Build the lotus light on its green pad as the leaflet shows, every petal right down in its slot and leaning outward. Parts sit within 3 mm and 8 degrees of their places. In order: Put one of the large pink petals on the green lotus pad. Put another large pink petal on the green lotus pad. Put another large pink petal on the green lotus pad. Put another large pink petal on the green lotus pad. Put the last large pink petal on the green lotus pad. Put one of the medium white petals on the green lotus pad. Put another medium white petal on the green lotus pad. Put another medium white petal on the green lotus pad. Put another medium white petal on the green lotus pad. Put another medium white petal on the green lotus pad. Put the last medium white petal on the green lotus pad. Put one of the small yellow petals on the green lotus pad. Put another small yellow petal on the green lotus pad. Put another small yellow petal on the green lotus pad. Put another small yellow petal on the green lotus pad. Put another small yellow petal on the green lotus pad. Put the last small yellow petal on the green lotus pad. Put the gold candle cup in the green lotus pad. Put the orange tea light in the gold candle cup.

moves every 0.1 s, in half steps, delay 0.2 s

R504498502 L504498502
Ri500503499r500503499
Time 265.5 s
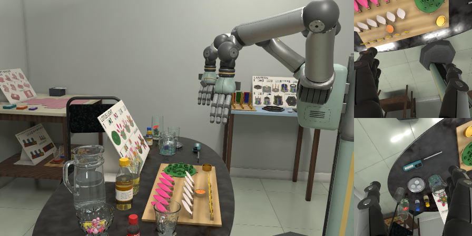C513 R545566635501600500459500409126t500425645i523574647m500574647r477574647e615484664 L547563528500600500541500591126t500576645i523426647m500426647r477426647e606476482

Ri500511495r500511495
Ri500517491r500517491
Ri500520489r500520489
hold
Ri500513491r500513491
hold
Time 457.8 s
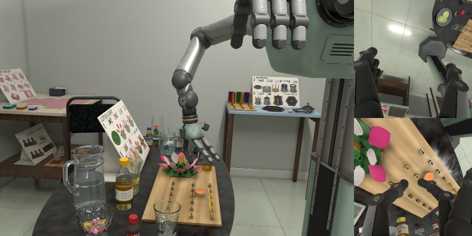C513 R522607521515598487574480436017t500482645i523599632m500517647r477603629e529491591 L525498354500600500489500599126t500576645i523426647m500426647r477426647e599411345

R529514386496438493500
R523522413497454495500
R519526443497470497500
R513522473498484498500
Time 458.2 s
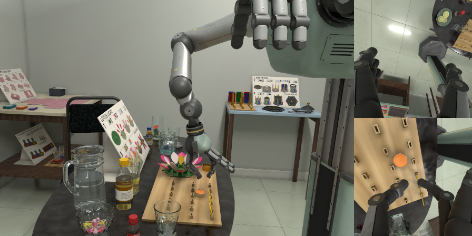C513 R529610494525597496595475481017t500482645i523599632m500517647r477603629e508499562 L525498354500600500489500599126t500576645i523426647m500426647r477426647e599411345

R507516492498494498500
R502508502
hold
hold
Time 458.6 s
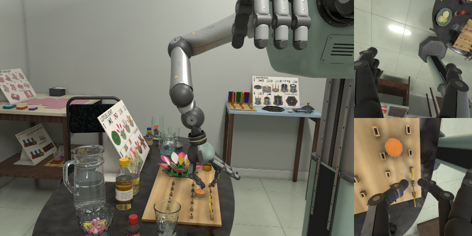C513 R531614488527596498596473491017t500482645i523599632m500517647r477603629e505504551 L525498354500600500489500599126t500576645i523426647m500426647r477426647e599411345

hold
hold
hold
R501500504
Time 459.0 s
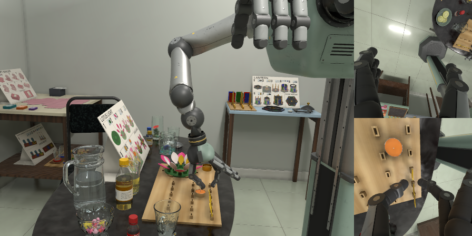C513 R531614488527596497596473491017t500482645i523599632m500517647r477603629e505504552 L525498354500600500489500599126t500576645i523426647m500426647r477426647e599411345

hold
R503500503
hold
hold
R504512501
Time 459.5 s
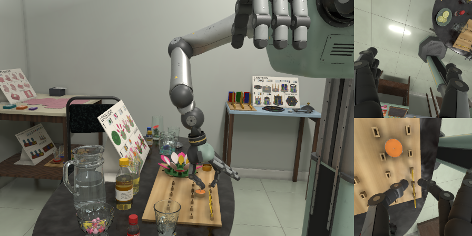C513 R531614488527596497596473491017t500482645i523599632m500517647r477603629e505504552 L525498354500600500489500599126t500576645i523426647m500426647r477426647e599411345

R509526502
R511528502
R508524500
R506516501
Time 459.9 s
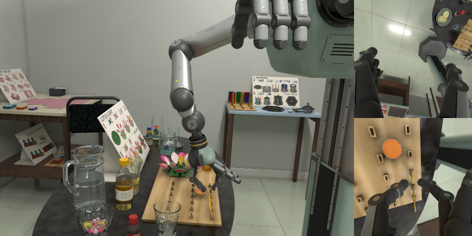C513 R532618489527596498596473491017t500482645i523599632m500517647r477603629e506506551 L525498354500600500489500599126t500576645i523426647m500426647r477426647e599411345

R502510502
hold
hold
hold
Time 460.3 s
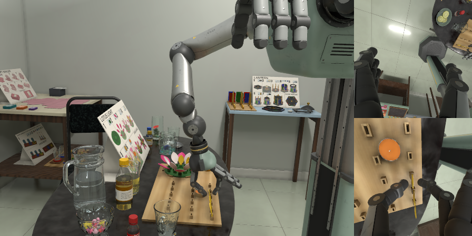C513 R533621488527596497596473491017t500482645i523599632m500517647r477603629e507508550 L525498354500600500489500599126t500576645i523426647m500426647r477426647e599411345

Rt500504500m500495500
Rt500505500m500494500
Rt500505500m500494500
Rt500505500m500494499
Rt500505500m500494499
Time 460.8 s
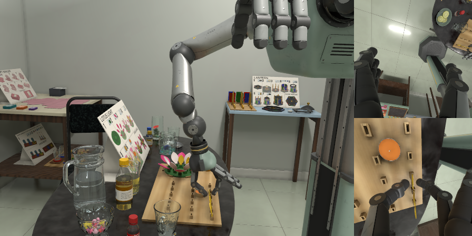C513 R533621488527596497596473491010t500485645i523599632m500513647r477603629e507508550 L525498354500600500489500599126t500576645i523426647m500426647r477426647e599411345

Rt500505500m500494500
Rt500505500m500495500
Rm500499500
Rt500503498i500502498m500495497r500499501
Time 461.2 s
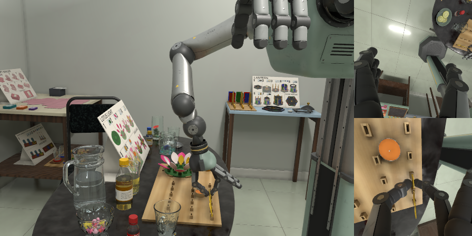C513 R533621488527596497596473491000t500490645i523599632m500507647r477603629e507508550 L525498354500600500489500599126t500576645i523426647m500426647r477426647e599411345

Rt500506497i500499501m500490495r500496504
Rt500505497i500495504m500489495r500492506
Rt500506497i500494505m500489495r500492506
Ri500493505r500494505
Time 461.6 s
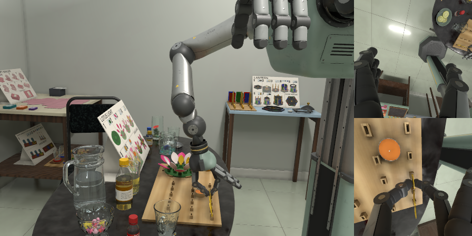C513 R532621488527596497596473491000t500491645i523598633m500506646r477601631e507508550 L525498354500600500489500599126t500576645i523426647m500426647r477426647e599411345

Ri500494504r500493505
Rr500493504
R502496502i500495503r500493504
R502490502i500495503r500493504
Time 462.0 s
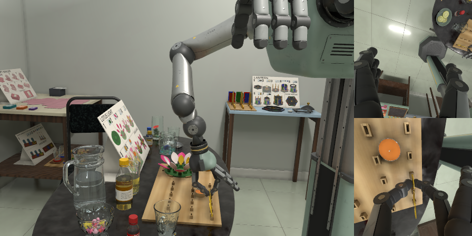C513 R533621488527596497596473491000t500491645i523590639m500506646r477592638e507508550 L525498354500600500489500599126t500576645i523426647m500426647r477426647e599411345

R500482502i500494503r500493504
R500476502
R500470508i500496502r500495503e491476508
R496462519500502500500i500496502r500496502
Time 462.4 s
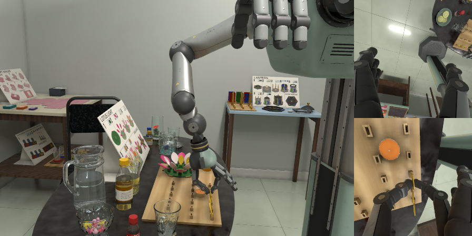C513 R533619488527596497596473491000t500491645i523584642m500506646r477583643e507507551 L525498354500600500489500599126t500576645i523426647m500426647r477426647e599411345

R486454540500508502500
R475446567500514502500
R466452591500518502500i500497501r500499500
R458466611500522502500
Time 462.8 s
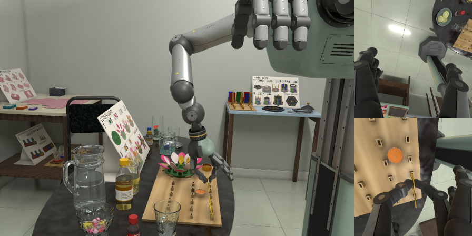C513 R530610494526597497596474487000t500491645i523580644m500506646r477579645e506501557 L525498354500600500489500599126t500576645i523426647m500426647r477426647e599411345

R454482622500524500500
R453492626500524500500e564460589
R453498625500524502500e560466571
R453500624502524502500
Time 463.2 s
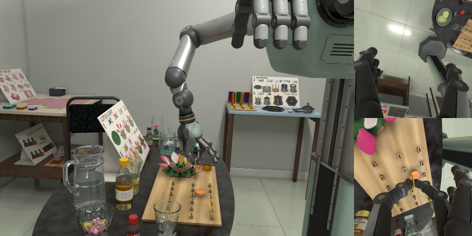C513 R520604518524597492592475471000t500491645i523578645m500506646r477578645e517491579 L525498354500600500489500599126t500576645i523426647m500426647r477426647e599411345

R454504620502524502500
R452512623500524502500
R458526611500522500500
R465538593500518500500
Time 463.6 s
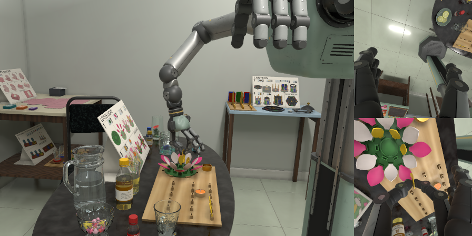C513 R509604545521597489586476454000t500491645i523578645m500506646r477578645e530485593 L525498354500600500489500599126t500576645i523426647m500426647r477426647e599411345

R473540567500514502500
R484534542500508502500
R494522520
R499514506502502500500e485504489
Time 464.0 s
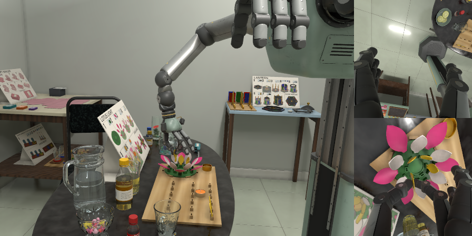C513 R502612564520597485579475444000t500491645i523578645m500506646r477578645e534487596 L525498355500600500489500599126t500576645i523426647m500426647r477426647e599411345

R502506500
hold
hold
hold
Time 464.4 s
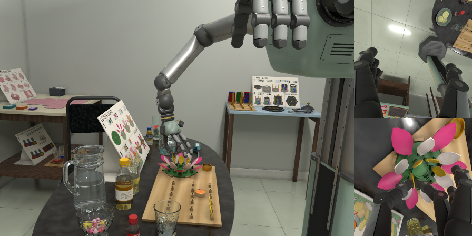C513 R501615565520597486578476443000t500491645i523578645m500506646r477578645e532488594 L525498354500600500489500599126t500576645i523426647m500426647r477426647e599411345

hold
hold
R502498498
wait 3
R502500502495500497500
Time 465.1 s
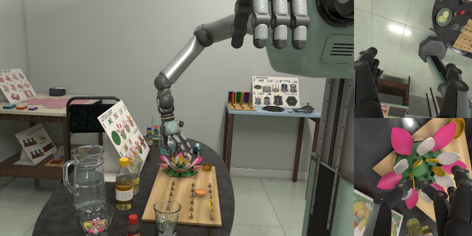C513 R501615565520597486578476443000t500491645i523578645m500506646r477578645e532488594 L525498354500600500489500599126t500576645i523426647m500426647r477426647e599411345

R502504502492500493500
R502504502
R502504502498500498500
R502504500
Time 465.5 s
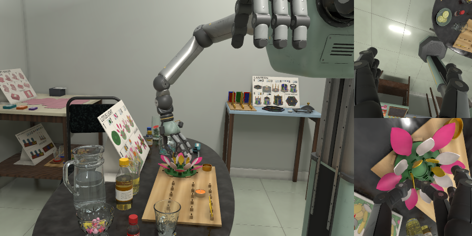C513 R502616565523596483578472444000t500491645i523578645m500506646r477578645e531488594 L525498355500600500489500599126t500576645i523426647m500426647r477426647e599411345

R502504500
R502506500
R502506500
hold
